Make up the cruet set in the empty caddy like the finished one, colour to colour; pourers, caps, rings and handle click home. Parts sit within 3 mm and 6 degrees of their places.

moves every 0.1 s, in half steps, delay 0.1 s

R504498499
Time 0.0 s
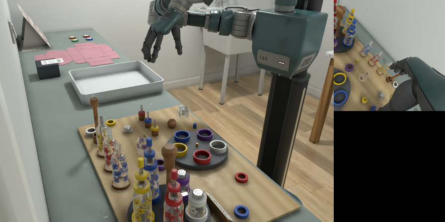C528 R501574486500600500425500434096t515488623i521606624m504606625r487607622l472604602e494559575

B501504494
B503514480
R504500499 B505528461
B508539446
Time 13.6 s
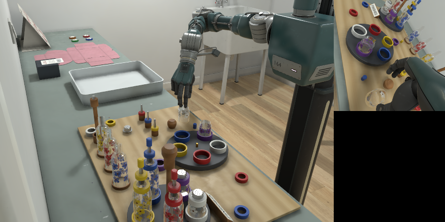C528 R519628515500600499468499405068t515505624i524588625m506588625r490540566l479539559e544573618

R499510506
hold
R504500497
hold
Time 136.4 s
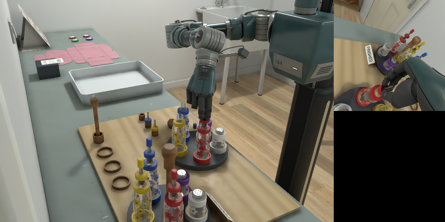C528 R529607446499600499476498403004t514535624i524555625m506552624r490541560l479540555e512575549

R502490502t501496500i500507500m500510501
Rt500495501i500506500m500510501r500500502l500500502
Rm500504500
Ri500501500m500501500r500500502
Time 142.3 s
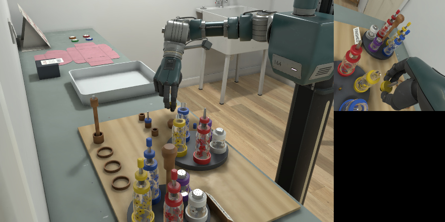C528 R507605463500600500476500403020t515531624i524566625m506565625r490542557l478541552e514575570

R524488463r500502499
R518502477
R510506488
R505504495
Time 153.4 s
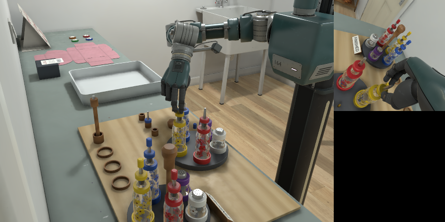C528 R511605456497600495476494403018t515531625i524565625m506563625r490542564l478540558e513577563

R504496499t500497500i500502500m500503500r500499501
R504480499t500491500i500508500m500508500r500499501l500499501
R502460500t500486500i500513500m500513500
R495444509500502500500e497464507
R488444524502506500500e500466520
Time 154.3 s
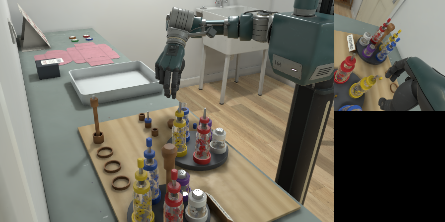C528 R505597466498600496471495405045t515517624i523577625m506577625r490540566l478539560e514572571

R460562574502510500500
R460564572502510498500
R460564572504510497500
R460566572504510499500e533508559
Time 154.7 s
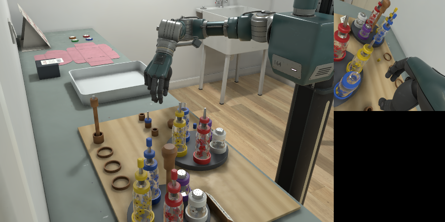C528 R496610483499600497464497407045t515517624i523577625m506577625r490540566l478539560e520578587

R462568572502510500500
R463568567502510500500
R469564556502510500500
R477556543502510500500
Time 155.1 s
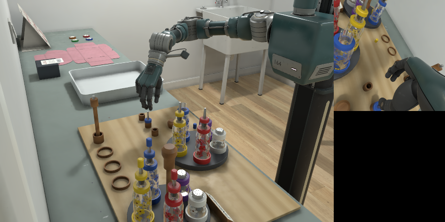C528 R487624498500600499457499410045t515517624i523577625m506577625r490540566l478539560e527580598

R488546524
R494536513502504500500
R499520504
hold
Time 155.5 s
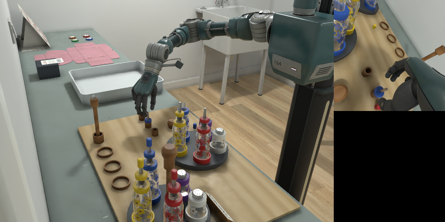C528 R483635505500600500452500412045t515517624i523577625m506577625r490540566l478539560e529582601

R504498499
hold
R502502500t500503500i500497500m500498500
R502520500t500505500i500495500m500495500
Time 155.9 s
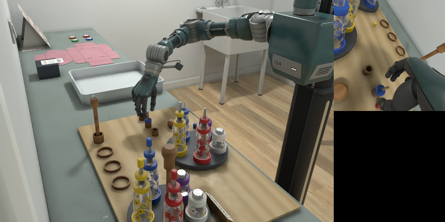C528 R483636505500600500452500412045t515517624i523577625m506577625r490540566l478539560e529582601

R504536499
R504538499t500504500i500495500m500495500
R504530499t500504500i500495500m500495500
R504516499i500495500m500495500
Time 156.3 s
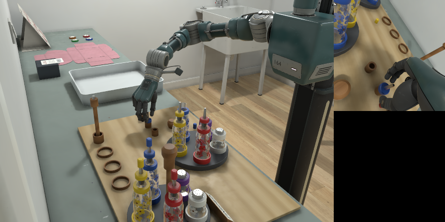C528 R483642505500600500452500412035t515522624i523571625m506572625r490540566l478539560e530584601

Rt500503500i500495500m500495500
R502498498t500503500i500495500m500495500
Rt500504500i500495500m500495500
Ri500495500m500495500
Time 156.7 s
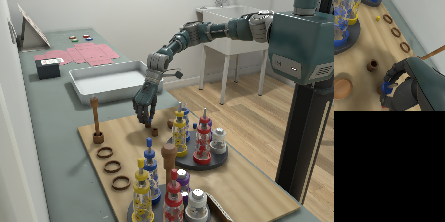C528 R483644505500600500452500412026t515525624i524565625m506566625r490540566l478539560e530585600

Ri500498499m500499499
Rt501510497i499495498m500495497r500501498l500500498
Rt502518495i499492497m500492496r500500497l501500497
R504496499t502521493i498490497m500491496
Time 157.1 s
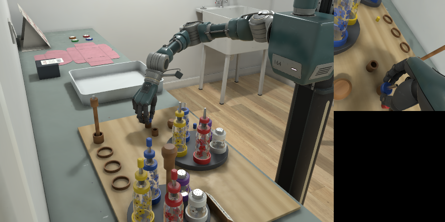C528 R483644505500600500452500412022t515526624i524563625m506564625r490540566l478539559e530585600

R502480500i498489497m499490497r500500497l501501497
R504462497r500500497
R509444492t501519494m499490496l501501498
R516432485r500500497l500500498e494476501
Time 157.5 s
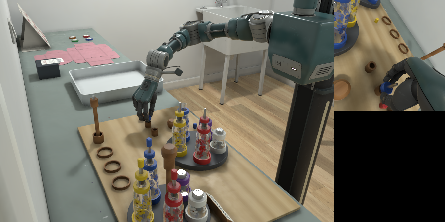C528 R483640505500600500452500412020t515528624i523563625m506564625r490540562l479540556e530584601

R530426474
R544426462r500501497l500500498
R553430452
R556436450r500501498l500501498
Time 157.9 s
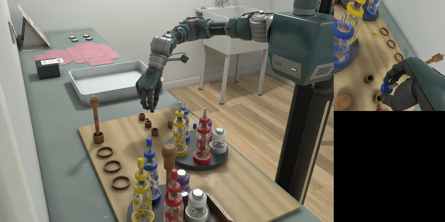C528 R488625500500600500452500412020t515528624i523563625m506563625r490540559l479540554e527580599

R558440447
R560442447
R560444447r499501499l500501499
R560448447e473480452
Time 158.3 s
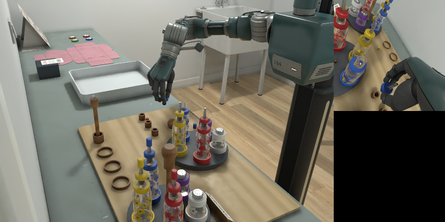C528 R500612489500600500452500412020t515528624i523563625m506563625r490541557l478541552e522578592

R556458450
R547470457
R535488469
R523502482
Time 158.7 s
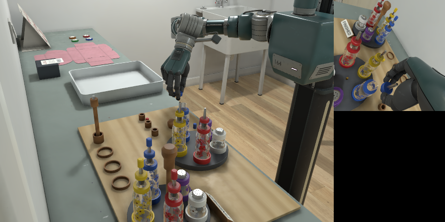C528 R512603479500600500452500412020t515528624i523563625m506563625r490542556l478542551e517574581

R515506491
hold
hold
hold
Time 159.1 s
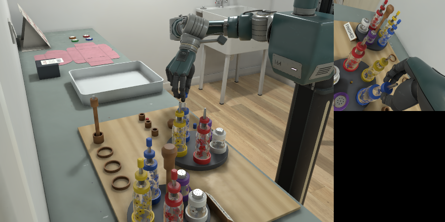C528 R515604477500600500452500412020t515528624i523563625m506563625r490542556l478542551e516575579

R502502498
R504506497
R506508497
R506510497
R504510497
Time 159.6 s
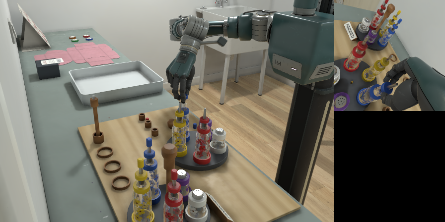C528 R515605476500600500452500412020t515528624i523563625m506563625r490542556l478542551e516575578

R502512500
R502510500
R502510500
R502510500
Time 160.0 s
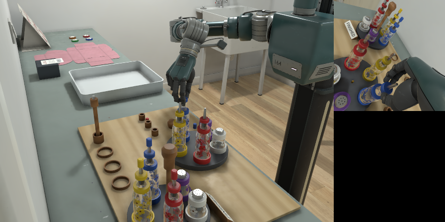C528 R515608476500600500452500412020t515528624i523563625m506563625r490542556l478542551e516577579

R504512499t500519494i499489496r500501499
R504512499
R504510497
R502500500
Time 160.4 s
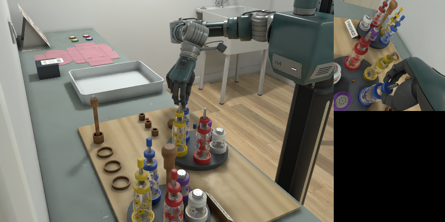C528 R515610476500600500452500412020t514528624i524562625m506563625r490543556l478542551e517578579

R502498500
hold
hold
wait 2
Rt502519495i498491497m500491497
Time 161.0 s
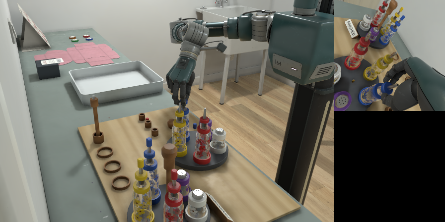C528 R515610476500600500452500412020t514528624i524562625m506563625r490543556l478542551e517578579

Rt501509498i499496499m500496499
R502496500t500499500i501500500m500500499
Ri500501500m500501500
R504494497t500499500i500502500m500502500
R504486497t500499500i500502500m500502500
R504478499t500497500i500503500m500503500
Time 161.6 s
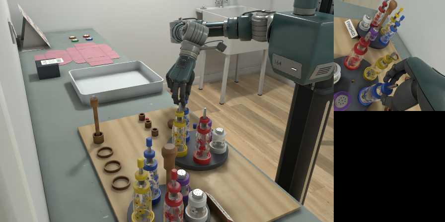C528 R515609476500600500452500412024t514525624i524564625m506565625r490543556l478542551e517578579

R502478500
R502480502t501499500i500504500m500503500r500499502l500499502
Rr500499504l500499503
R502496500r500497505l501497504
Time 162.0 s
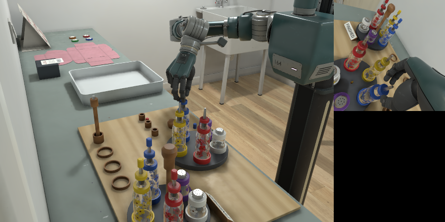C528 R515606476500600500452500412029t514523624i524566625m506568625r490543556l478542551e516576578

Rr500499506l501499505
hold
Rt501502500i500498500m501498500r500500505l500500504
Rt501504500i500495500m501496500
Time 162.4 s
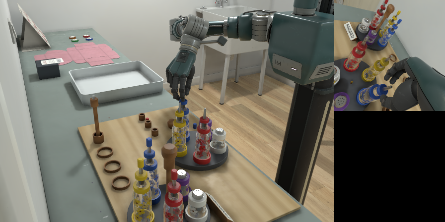C528 R515605476500600500452500412031t514524624i524569625m506569625r490540563l479539557e516576578

R502502500
Rt500503500i499495500m500496500
R502502500t500503500i499495500m500496500
R504502499i500495500m500496500
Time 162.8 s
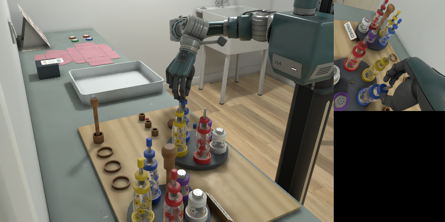C528 R515605476500600500452500412022t515527624i524564625m507565625r490540566l478539559e516576579

R504504499t500503500i500495500m500496500
Rt500503500i500495500m500496500
R502502498t500503500i500495500m500496500
R502502498t500503500i500495500m500496500
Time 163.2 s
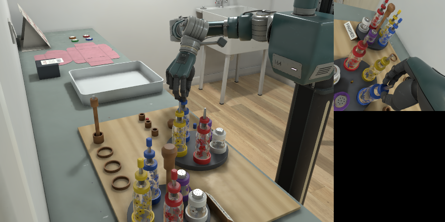C528 R515606477500600500452500412014t515530624i524558625m507560625r490540566l478539559e516576579

R504504499t500503500i500495500m500495500
R504510499t500504500i500495500m500495500
R504518499i500499499m500495500
R504524501t500499500i500501499m500496500
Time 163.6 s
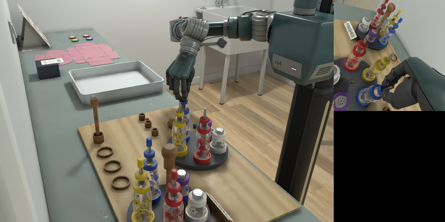C528 R515606476500600500452500412005t515533624i524553626m507555625r490540566l478539559e516577579

R505528503t500504499i499497499m500501500
R502534502t500508498i499494499m500501500r500500498l501500499
R502538502r500500497l501500497
R503540504
